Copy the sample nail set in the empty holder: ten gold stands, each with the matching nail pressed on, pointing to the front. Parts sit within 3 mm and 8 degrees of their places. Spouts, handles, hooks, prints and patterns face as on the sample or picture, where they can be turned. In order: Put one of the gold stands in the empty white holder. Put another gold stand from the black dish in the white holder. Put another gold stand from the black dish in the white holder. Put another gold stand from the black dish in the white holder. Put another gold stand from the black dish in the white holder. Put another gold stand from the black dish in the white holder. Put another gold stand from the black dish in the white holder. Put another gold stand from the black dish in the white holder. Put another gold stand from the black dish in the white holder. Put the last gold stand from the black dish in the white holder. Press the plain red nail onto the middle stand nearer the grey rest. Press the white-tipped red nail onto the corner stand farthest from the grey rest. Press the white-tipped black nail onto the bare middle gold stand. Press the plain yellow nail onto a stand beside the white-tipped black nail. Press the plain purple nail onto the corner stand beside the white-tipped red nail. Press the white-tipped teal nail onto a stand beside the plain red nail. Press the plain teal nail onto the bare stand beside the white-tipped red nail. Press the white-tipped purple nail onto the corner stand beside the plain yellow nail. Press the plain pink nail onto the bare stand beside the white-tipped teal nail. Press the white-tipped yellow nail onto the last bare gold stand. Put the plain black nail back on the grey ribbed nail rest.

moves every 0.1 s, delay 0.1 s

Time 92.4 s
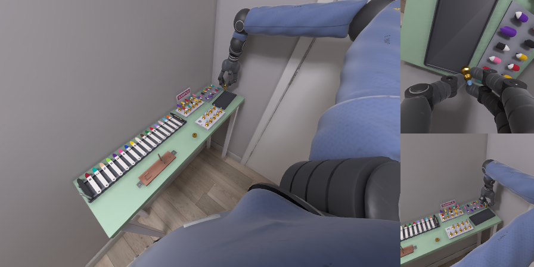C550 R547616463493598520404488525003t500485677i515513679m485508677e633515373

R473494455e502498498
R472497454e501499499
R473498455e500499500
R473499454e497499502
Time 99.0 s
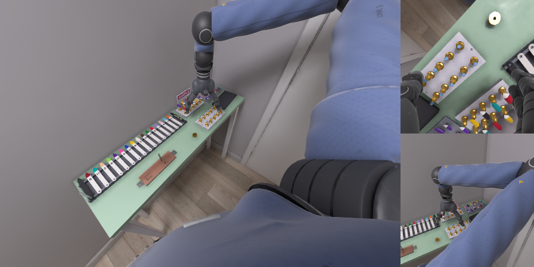C550 R509614397500600500400500492152t500408677i515590678m485590678e612498380

R501495502500497500500t500507500i500492500m500492500
R504490509501491500500t500512500i500488500m500488500
R507489516501482500500t500512500i500489500m500488500
R510492522500472500500t500509499i500490499m500490499e507499496
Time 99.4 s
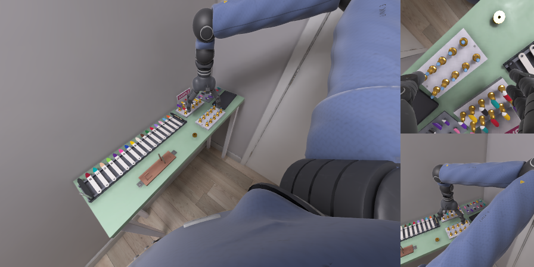C550 R511612401500600500403500477137t500419677i515579679m485578678e614497379

R511496527500468500500t500507500i500489500m500489500e506499497
R512499527500467500500t500506500i500489500m500489500e504500498
R511500527500466500500t500506500i500489500m500488500e503501499
R511501527501466500500t500507500i500489500m500488500e501501500
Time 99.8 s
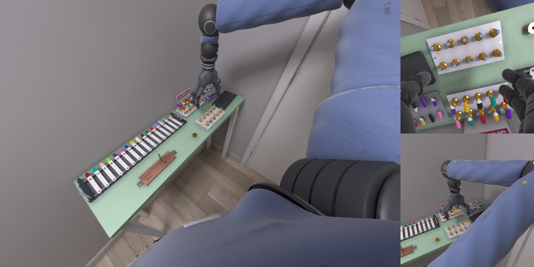C550 R517611415499600499431499428113t500428677i515565678m485564678e615496378

R511500527501466500500t500508500i500489500m500488500
R511501526501466500500t500508500i500489500m500488500
R511501526501466500500t500509500i500489500m500488500e497499501
R512501527501466500500t500509499i500488497m500488494e494497501
